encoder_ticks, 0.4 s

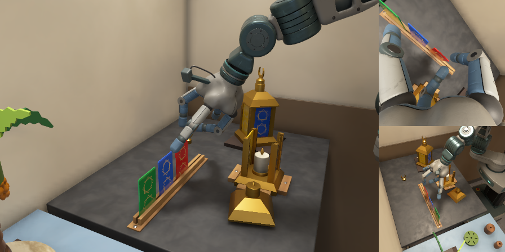R joints 50 -81 12 107 18 34 108, 609 32 138, 49 -1 -87, -1 -100 0, 160, tips 0 -113 147, 39 0 157, 0 112 147, 8 0 141. Torso joints 492. Base. Camera 332 645 414, 41 -84 -36, -90 -44 1
2618,1128,2183,3271,2251,2433,3272,160,0,-113,147,39,0,157,0,112,147,8,0,141,492,0,0,2048

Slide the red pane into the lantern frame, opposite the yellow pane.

2598,1149,2230,3250,2245,2402,3281,160,0,-113,147,39,0,157,0,112,147,8,0,141,492,0,0,2048
